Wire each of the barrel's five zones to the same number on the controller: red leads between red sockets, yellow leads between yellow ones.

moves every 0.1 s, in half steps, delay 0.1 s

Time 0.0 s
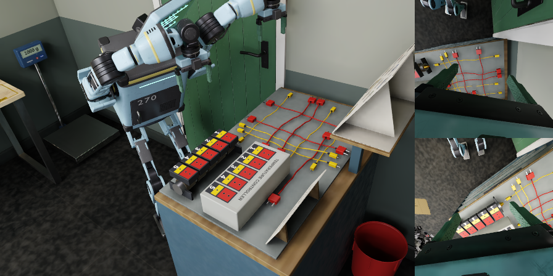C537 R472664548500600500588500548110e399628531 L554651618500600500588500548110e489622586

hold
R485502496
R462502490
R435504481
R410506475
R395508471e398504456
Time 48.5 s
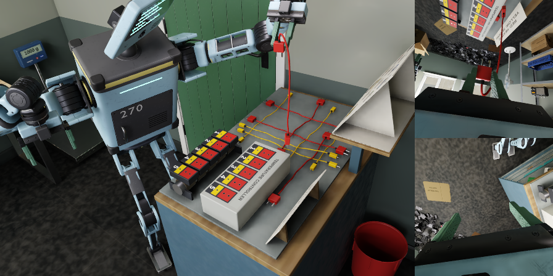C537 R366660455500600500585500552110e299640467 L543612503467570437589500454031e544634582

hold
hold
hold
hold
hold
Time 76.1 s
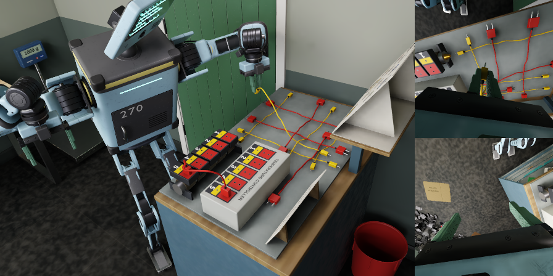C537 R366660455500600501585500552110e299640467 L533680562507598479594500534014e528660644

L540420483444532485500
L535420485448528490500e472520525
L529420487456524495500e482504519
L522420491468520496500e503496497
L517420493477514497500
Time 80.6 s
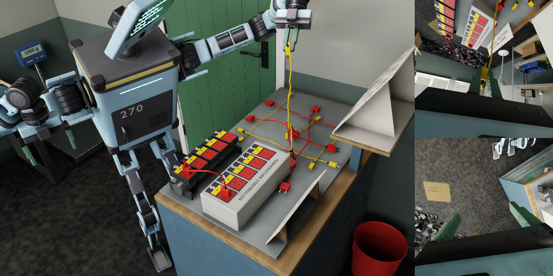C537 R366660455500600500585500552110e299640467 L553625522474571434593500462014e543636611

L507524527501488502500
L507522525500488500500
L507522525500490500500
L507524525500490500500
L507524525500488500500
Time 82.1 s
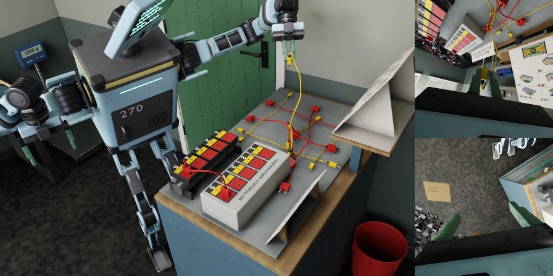C537 R366660455500600500585500552110e299640467 L558643541494570429600500492014e535650636

hold
hold
L506488489500506500500
L511474480500514500500
L512468473502518499500
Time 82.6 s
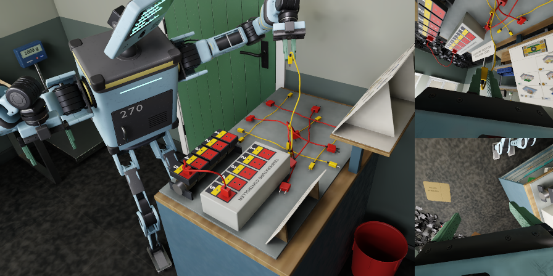C537 R366660455500600500585500552110e299640467 L559640539491570430599500487014e537648632

L514466472500518500500
L512466473500518500500
L513466475499518498500
L510464478499516498500
L508464483500512500500
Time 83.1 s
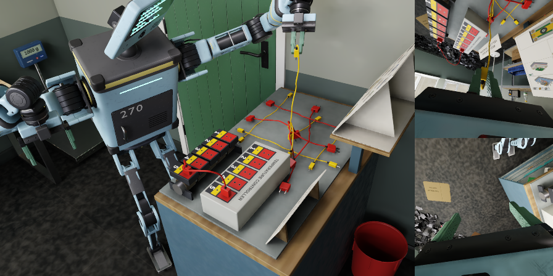C537 R366660455499600500585500552110e299640467 L563631532479571432595500470014e542641619

L506466489500510500500
L504468494500508500500
L501470497500506500500
L499470498500506500500e499476483
L500468500
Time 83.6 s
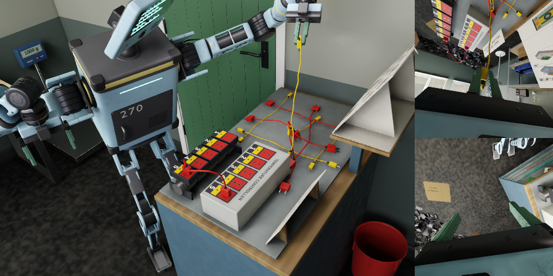C537 R366660455500600500585500552110e299640467 L564622530474571434593500463014e543635611

L500468500500504500500
L500472500500506500500
L500468500
L500468500500504500500
L498468501500506500500
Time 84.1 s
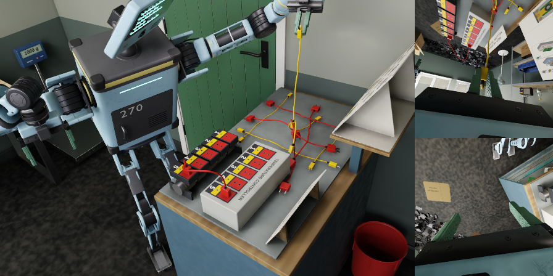C537 R366660455499600500585500552110e299640467 L564614530471571435591500459014e542630606

L497468499
L499468498500504500500
L500470500500506500500
L500474500
L500484500499502498500
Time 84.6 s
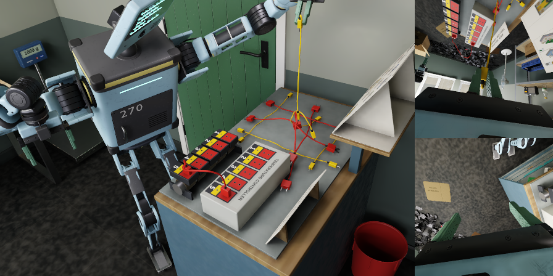C537 R366660455500600500585500552110e299640467 L564605530468571437589500455014e541623598

L500494500
hold
hold
hold
hold
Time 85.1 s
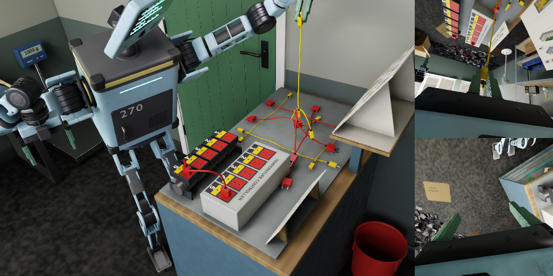C537 R366660455500600500585500552110e299640467 L564604530468571437589499454014e541622598

hold
hold
hold
hold
hold
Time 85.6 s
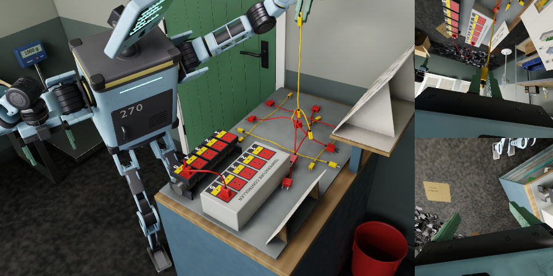C537 R366660455500600500585500552110e299640467 L564604530468571437589500454014e541622598

hold
hold
hold
hold
hold
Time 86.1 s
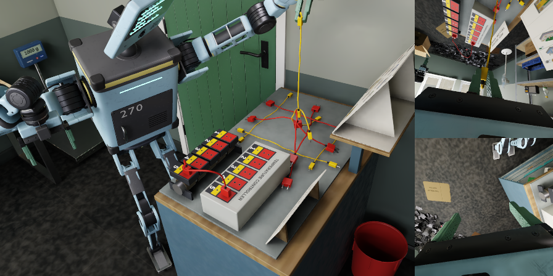C537 R366660455500600500585500552110e299640467 L564604530468571437589500454014e541622598

hold
L501518497500496500500
L502538495500494500500
L505548496499492503500
L505548496499492503500
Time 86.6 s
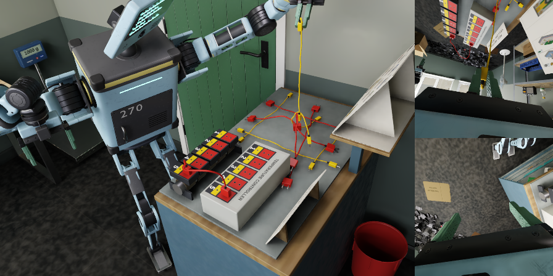C537 R366660455500600500585500552110e299640467 L564610530470571436590500457014e542626601

L504548494500492500500e504528531
L503548492500492500500e501524532
L505548491500492500500
L507548491500492500500
L510540487500492500500
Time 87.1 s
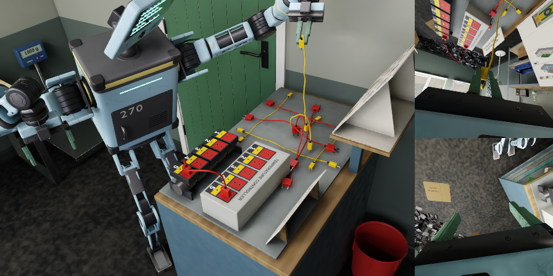C537 R366660455500600500585500552110e299640467 L565623527475571434594500465014e543634609

L512534482500492500500
L513526479500492500500
L514518477500492500500
L515512474500494500500
L517510473500494500500
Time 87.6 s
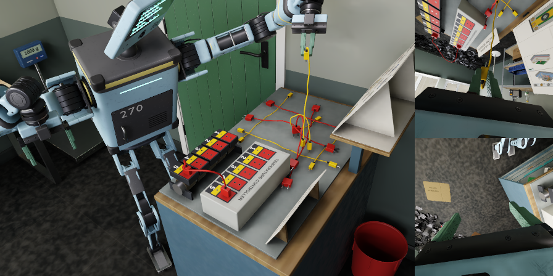C537 R366660455500600500585500552110e299640467 L569631521480571432596500472014e543637609

L516510476500494500500
L512506477499496498500
L508502488
L503500497500498500500
hold
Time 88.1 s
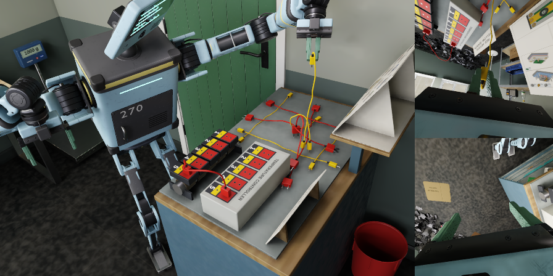C537 R366660455500600500585500552110e299640467 L572633517482571431597500475014e544637606

hold
hold
hold
L500494500
L500486500
